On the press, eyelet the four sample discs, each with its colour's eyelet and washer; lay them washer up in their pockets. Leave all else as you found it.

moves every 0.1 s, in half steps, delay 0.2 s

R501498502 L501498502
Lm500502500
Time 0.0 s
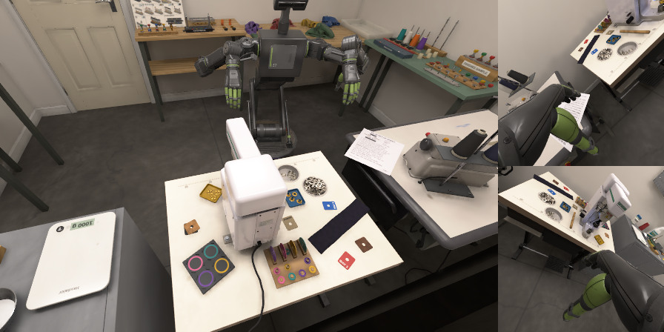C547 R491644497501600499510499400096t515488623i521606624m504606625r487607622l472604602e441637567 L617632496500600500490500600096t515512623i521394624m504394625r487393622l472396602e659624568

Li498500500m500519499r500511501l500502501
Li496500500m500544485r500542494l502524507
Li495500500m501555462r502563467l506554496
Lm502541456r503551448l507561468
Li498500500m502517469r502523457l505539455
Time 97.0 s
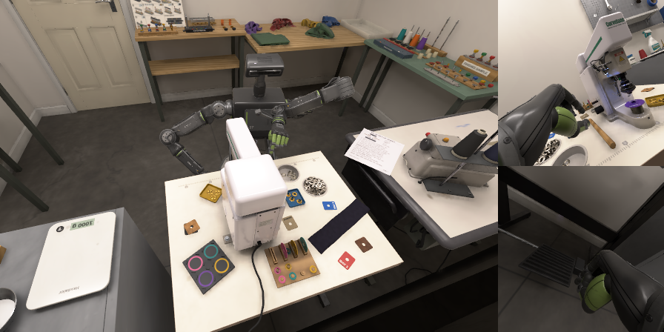C547 R467790426518598492523488403000t521544580i518548625m506544574r490540566l478539560e397705492 L529658421477564427490573567004t515467625i515439626m506457574r490459566l479461560e607617482

R550582464498498504500
R551576457
R548570456
R539564464499500503500
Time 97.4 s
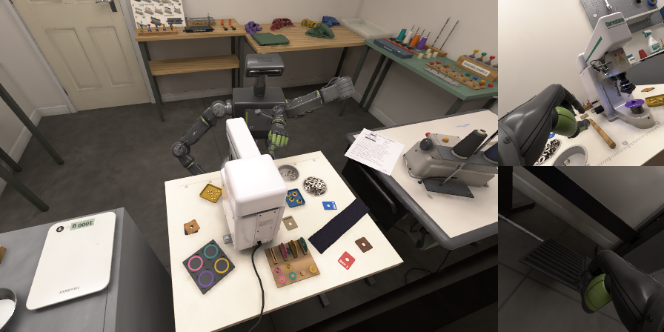C547 R478810420513599491527488404000t521544580i518548625m506544574r490540566l478539560e410722486 L529658421477564427490573567004t515467625i515439626m506457574r490459566l479461560e607617482

R526558477
R513548487e543526494
R504538495e532520499
R501522497
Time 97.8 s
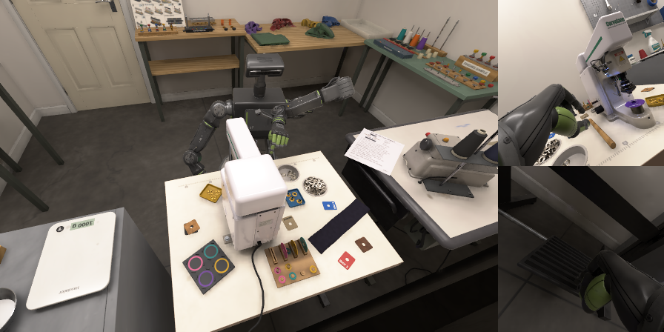C547 R485824413512599491527488404000t521544580i518548625m506544574r490540566l478539560e426732482 L529658421477564427490573567004t515467625i515439626m506457574r490460566l479461560e607617482

hold
hold
R500498500
hold
R500502500
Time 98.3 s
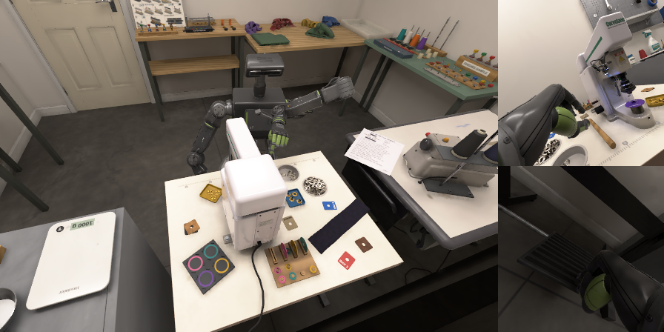C547 R485828413512599491527488405000t521544580i518548625m506544574r490540566l478539560e430735481 L529658421477564427490573567004t515467625i515439626m506457574r490459566l479461560e607617482

R500510500
R499518503
R499522503
R499524503
R499528506500500500500i499501500
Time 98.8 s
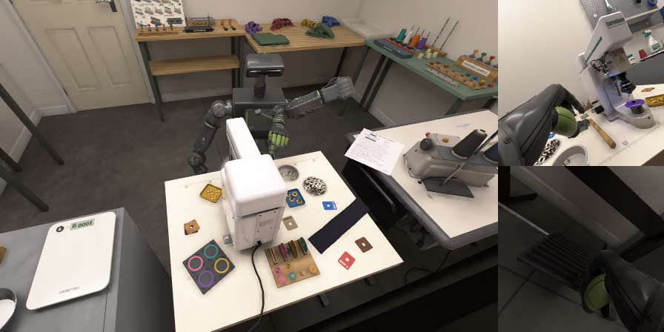C547 R485830413512599491527488405000t521544580i518548625m506544574r490540566l478539560e432737482 L529658421477564427490573567004t515467625i515439626m506457574r490459566l479461560e607617482

R497538511i499504501
R497544514i499503501
R497546514
R497548514i499505502
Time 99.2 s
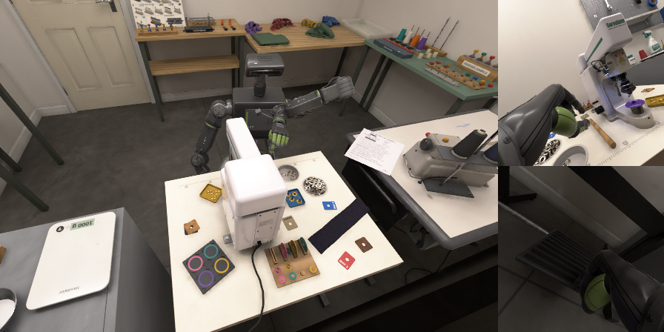C547 R486833412513599489527486405000t521543580i518543623m506544574r490540566l478539560e436739484 L529658421477564427490574567004t515467625i515439626m506457574r490459566l479461560e607617482

R496548517i499507503
Ri498509503
Ri498511504
R498532515i498512504
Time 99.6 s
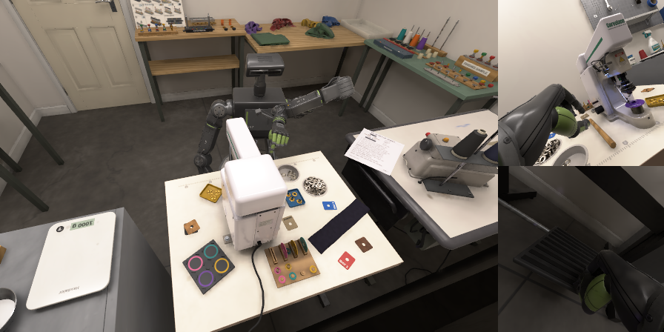C547 R486837412513598489527486405000t521543581i519539621m506544574r490540566l478539560e440741485 L529658421477564427490574567004t515467625i515439626m506457574r490459566l479461560e607617482

Ri498512504
Ri497513504
Ri497514505
Ri497515505
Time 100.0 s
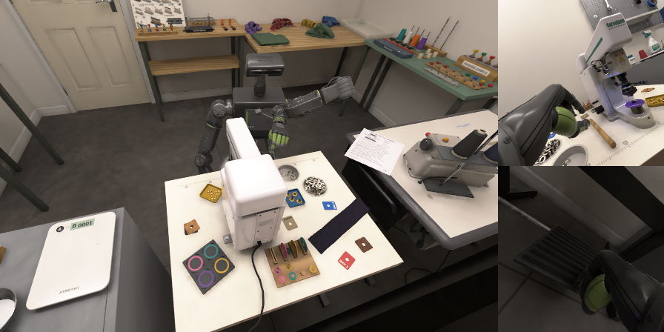C547 R485837412513599489527486405000t521542581i519540622m506544574r490540566l478539560e440742485 L529658421477564427490574567004t515467625i515439626m506457574r490459566l479461560e607617481

Ri497516505
R497524511i497517505
R499508510i497518506
R499488506i496519506
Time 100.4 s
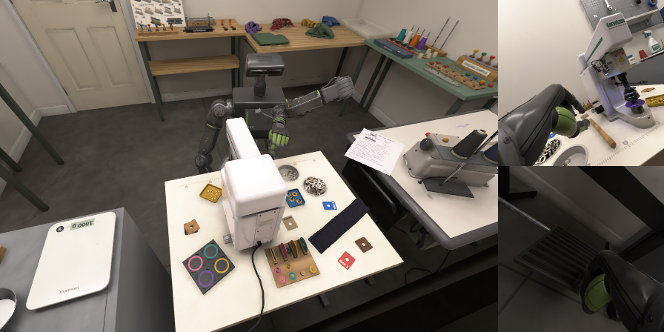C547 R485837412513599489527486405000t521543581i519540621m506544574r490540566l478539560e440742485 L529658421477564427490574567004t515467625i515439626m506457574r490459566l479461560e607617481

R501470502i496519505
R498454504i496521505e454466484
R494430506i498508502e438454484
R485406517i501496499e422442492
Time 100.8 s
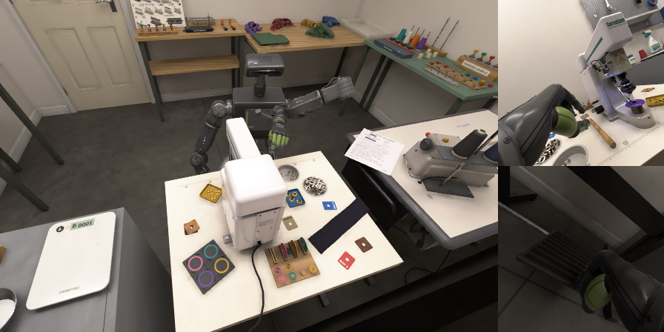C547 R485831412512599490527487405000t521544580i517551625m506544574r490540566l478539560e433738483 L529658421477564427490573567004t515467625i515439626m506457574r490459566l479461560e607617482

R467410535i501492498
R454416543i501494499
R447420547502500499500i501496499
R447418543502502496500i501496499
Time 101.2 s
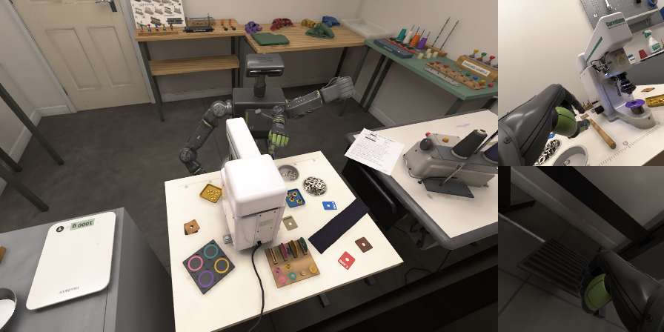C547 R482814416512599490527487405000t521544580i516556627m506544574r490540566l478539560e418727482 L529658421477564427490573567004t515467625i515439626m506457574r490459566l479461560e607617482

R448414534505504492500i501495499
R454408524504506488500i500496499
R460402511505508485500e450416522
R463400502507510481500e456414520
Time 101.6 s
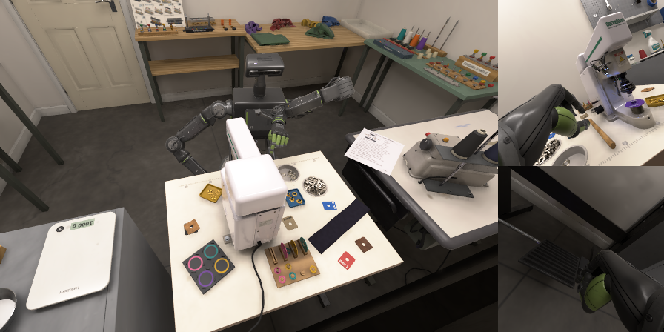C547 R470796425514599491525488404000t521544580i517551625m506544574r490540566l478539560e402712489 L529658421477564427490573567004t515467625i515439626m506457574r490459566l479461560e607617482

R467400497508512479500e464418522
R470398493508512479500
R470398493508512479500
R469398491509512476500
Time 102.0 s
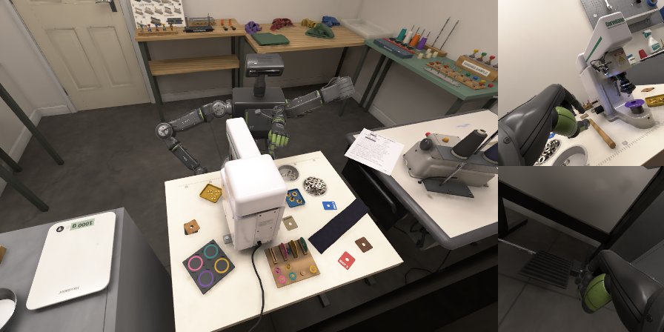C547 R462775426527596494516489402000t521544580i517548625m506544574r490540566l478539560e392694495 L529658421477564427490573567004t515467625i515439626m506457574r490459566l479461560e607617482

R469400491509512476500
R469398491507512477500
R472400494507512477500
R472398494506512475500
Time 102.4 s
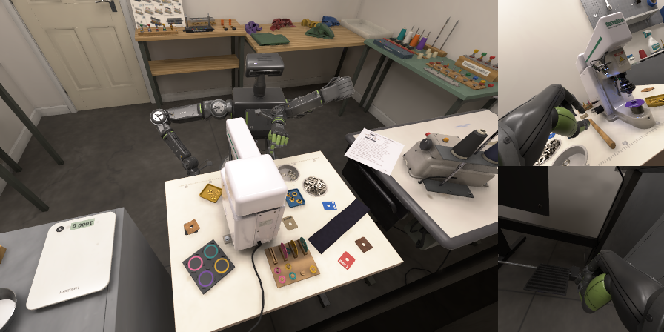C547 R455753425542591497506494400000t521544580i517548625m506544574r490540566l478539560e387679503 L529658421477564427490573567004t515467625i515439626m506457574r490459566l479461560e607617482

R474400493505510474500
R476400491502510473500
R479398492501510471500
R481400493500510469500e502490534
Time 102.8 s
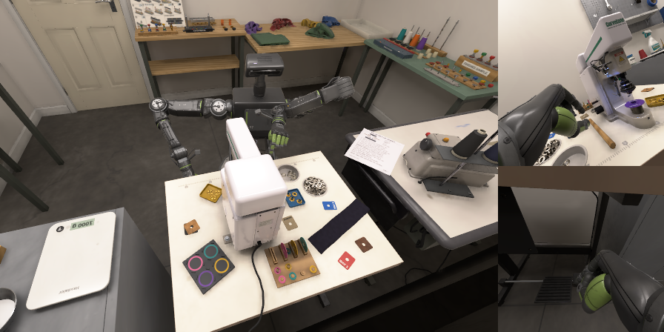C547 R449731423557582496496497400000t521544580i517548625m506544574r490540566l478539560e386669512 L529658421477564427490573567004t515467625i515439626m506457574r490459566l479461560e607617482

R483398492499510468500
R485400491496508467500
R484398489494508468500
R484400489496508467500 L499502498497500499500
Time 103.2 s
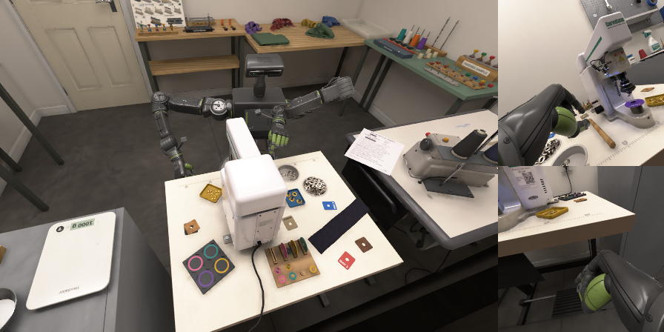C547 R445708421573568491488499401000t521544580i517548625m506544574r490540566l478539560e386666521 L529658421477564427490573567004t515467625i515439626m506457574r490459566l479461560e608617482

R487400487496508467500 L486506497492500498500
R493404478494508468500 L474512495485502498500
R503410460495508470500 L460518492476504496500e435502460
R513420442496508474500 L449522490472506494500e420510451
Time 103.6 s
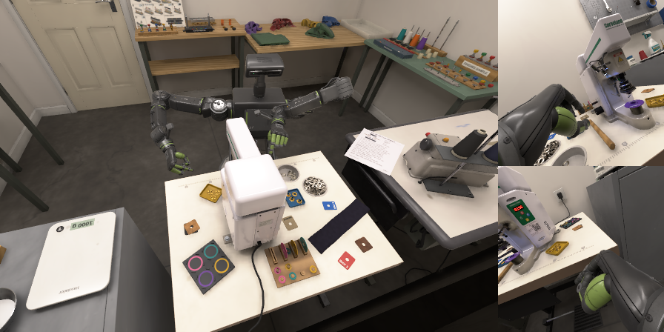C547 R442685419586548484482499402000t521544580i517548625m506544574r490540566l478539560e386666524 L527659421478562425491575565004t515467625i515439626m506457574r490459566l479461560e605617480

R524436426496506479500 L442524489469506491500e421534438
R537450416497504483500 L443526488467506492500e426548438
R547462412496504486500 L443526488468508494500e433558442
R550470414495504489500 L444524490468508494500e441564447
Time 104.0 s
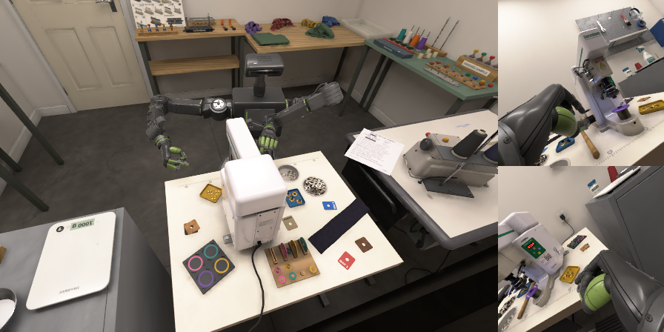C547 R444667407593530478477500403000t521544580i517548625m506544574r490540566l478539560e386669514 L516663418478547415497587549004t515467625i515439626m506457574r490459566l479461560e591621470

R554482420496504490500 L447522491471506495500e446564456
R554492431497502492500e525514423 L452518487474504495500e456556466
R543498452499502494500 L464512484483504496500e475548475
R527500471498502497500 L479506485493502500500e491538482
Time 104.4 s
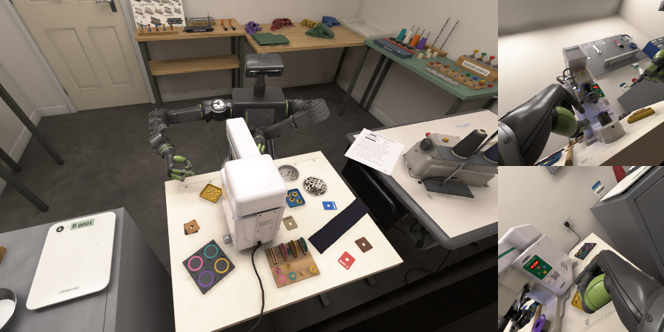C547 R455661389595521476475500403000t521544580i517548625m506544574r490540566l478539560e390676492 L504667415476528407504596528004t515467625i515439626m506457574r490459566l479461560e578634458

R513500490 L491500494e501518490
Le501506497
hold
hold
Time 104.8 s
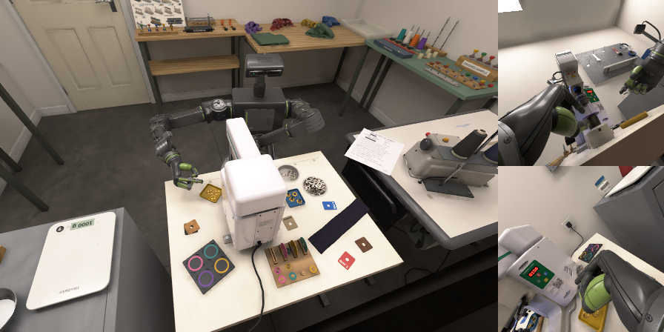C547 R462661381595517475475500403000t521544580i517548625m506544574r490540566l478539560e393677484 L498669412475521405505598520004t515467625i515439626m506457574r490459566l479461560e575642454

hold
R503498501
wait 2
L499498491
L497498483e507516493
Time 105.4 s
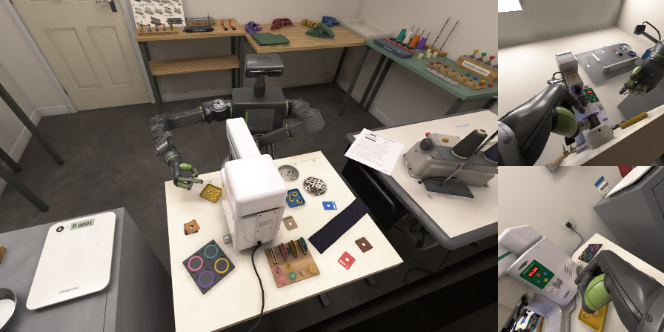C547 R461661381595517475475500403000t521544580i517548625m506544574r490540566l478539560e393677484 L498669412475521405505598520004t515467625i515439626m506457574r490459566l479461560e575642454

R503498501 L496498482e511522491
L497498483e507518493
Le502510496
L501498497
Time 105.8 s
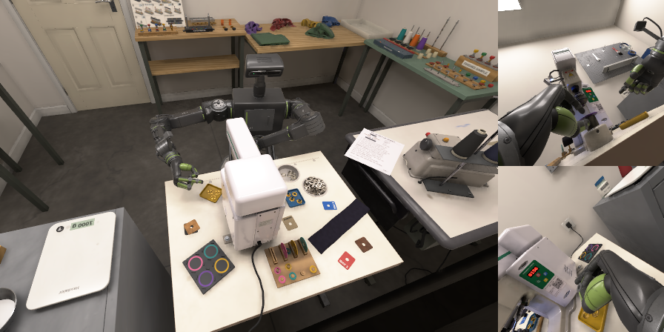C547 R462661381595517475475500403000t521544580i517548625m506544574r490540566l478539560e393677484 L498669409475521405505598520004t515467625i515439626m506457574r490459566l479461560e576644453

hold
Lt500494500i501506500
hold
Lt500494500i501506500
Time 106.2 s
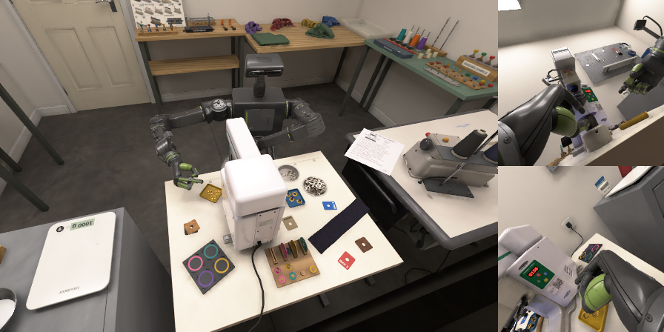C547 R462661381595517475475500403000t521544580i517548625m506544574r490540566l478539560e393677484 L497669408475521405505598520004t515467625i516439626m506457574r490460566l479461560e577646453

L502498499t500492499i500506500
Lt500493498i500504499l500500499
Lt500489496i501508497m500500497r500500498l500499498
Lt501490497i502508497r500500497l501500497
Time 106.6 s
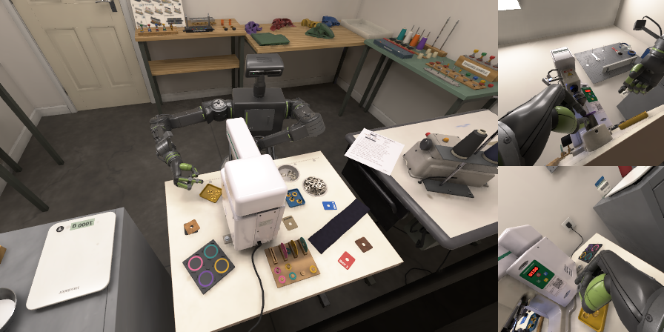C547 R462661381595517475475500403000t521544580i517548625m506544574r490540566l478539560e393677484 L497669408475521405505598520000t515462625i516446626m506457574r490459566l479461560e577646453

Lm500500497l501499497
Lm500500497r500500497
Lm500500497r500500497l500500498
Lm500500497l500500498
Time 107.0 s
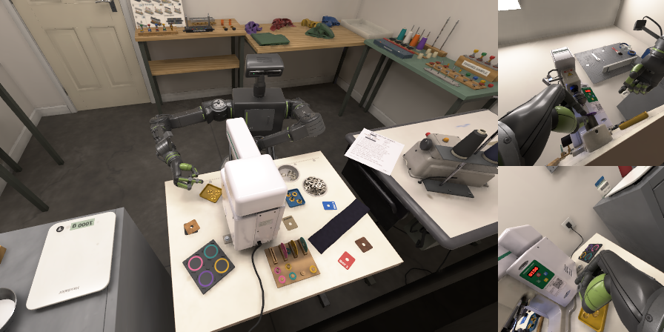C547 R462661381595517475475500403000t521544580i517548625m506544574r490540566l478539560e393677484 L497669408475521405505598520000t515460625i517447625m506457571r490460563l479461557e577646453

Lm500500497r500500497l500500498
R502496503 L502496499
R503490520500502500500 L503486501m500500497r500499498l500499498e511506498
R505482539503504501500 L504476507e523512495
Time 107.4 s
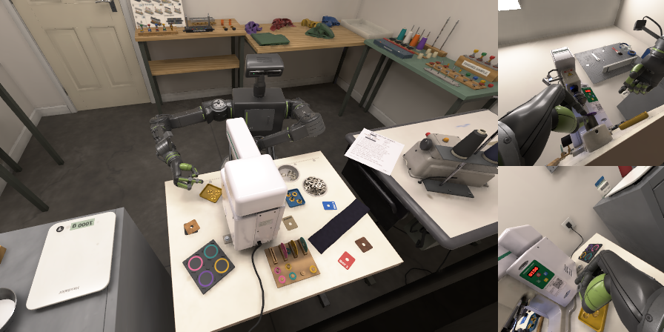C547 R462661381595517475475500403000t521544580i517548625m506544574r490540566l478539560e393677484 L497669408475521405505598520000t515460625i517447626m507457567r490460560l479460554e577646453

R507472564504504500500 L514476522500502500500e530516495
R508464585504506500500 L518478541m500499499r499499499l500499499e533518496
R510462595503508501500 L515474561501506502500e535524495
R509460598503508501500 L508464577501512502500
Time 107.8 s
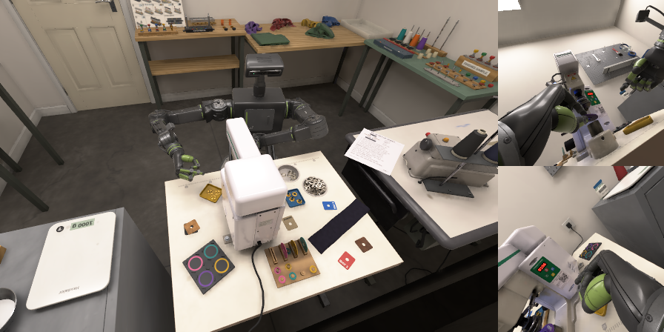C547 R462657391594518472472502404000t521544580i517548625m506544574r490540566l478539560e390674490 L499665411475521406505598520000t515459625i517447626m507457565r490459558l478459553e581648452

R509458598504506500500 L506448581499514503500
R509458598507506500500 L501432577499516503500e514462515
R509460598507506500500 L494418558498514504500e512454519
R511460597504506500500 L490406537494512506500e511454521
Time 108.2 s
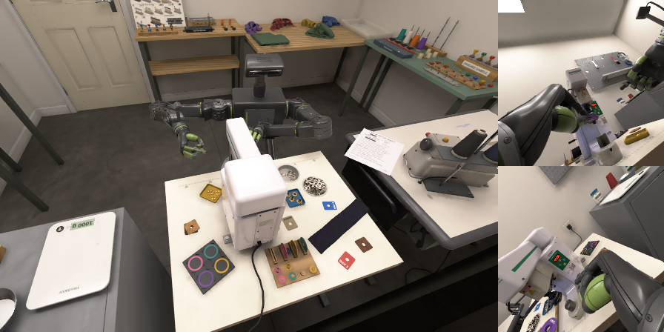C547 R463649412592519467465505406000t521544580i517548625m506544574r490540566l478539560e387671506 L500656427466521408506598521000t515459625i517447626m507456564r490458557l478459552e587649453

R511458597504506500500 L489402524493512507500e514458522
R510458595506506501500 L489410516492510505500e513462520
R510460595506506501500 L492432510493508504500e510474515
R510460595504506500500 L497454507e506484510
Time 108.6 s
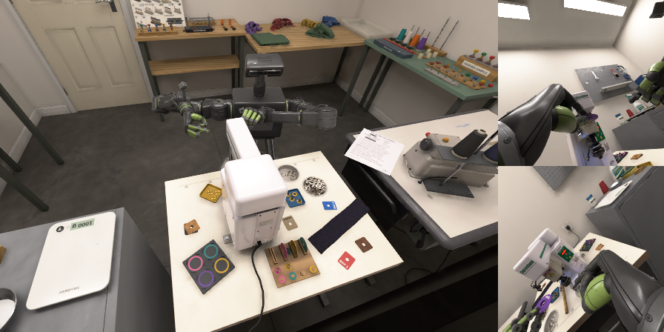C547 R464640433590520462460508409000t521544580i517548625m506544574r490540566l478539560e386671519 L497636436457516411504599516000t515459625i517447626m507456564r490458557l478459552e590639457

R511460597504506500500 L501478502498502504500t502493498i500508497e501492506
R511458597506504501500 L502492499e498498501
R513458596506504501500
R512458594507504500500
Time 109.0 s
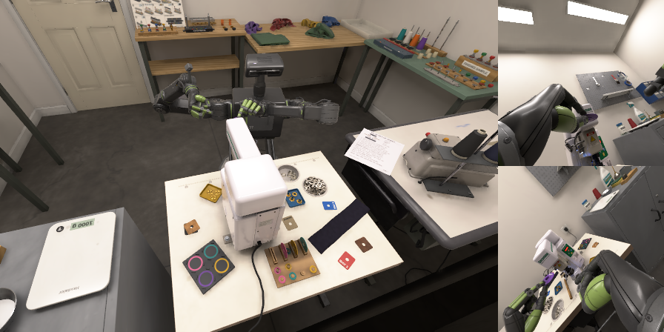C547 R465632455587521457454511412000t521544580i517548625m506544574r490540566l478539560e386672525 L496628437454513412502599513000t515459625i517447625m507456564r490458557l478459552e591635460

R511462590507504500500e514448348
R510464581504504500500e529422354
R510470562503502501500e529424418
R508480542504500502500e517448475
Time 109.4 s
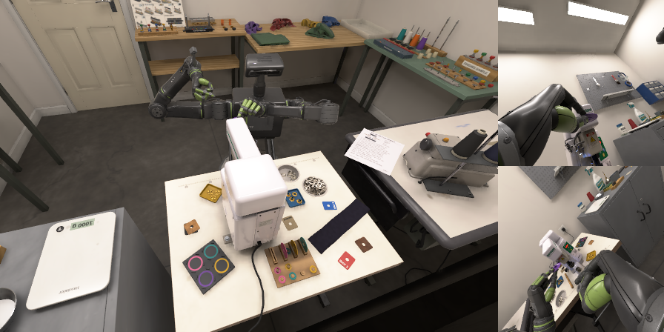C547 R466625474585523453449514415000t521544580i517548625m506544574r490540566l478539560e387666505 L496627437454512412502599513000t515460625i516447625m507456564r490458557l478459552e591635460

R505490523e506476499
hold
hold
hold
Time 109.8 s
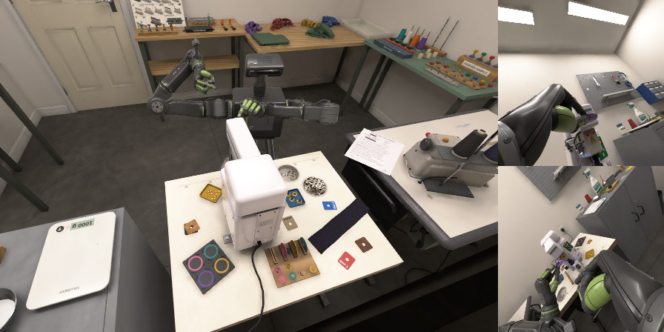C547 R466621482584524452448515416000t521544580i517548625m506544574r490540566l478539560e391655495 L496628437454512412502599513000t515460625i516447625m507456564r490458557l478459552e591635460

hold
hold
R505498497 L503500498
hold
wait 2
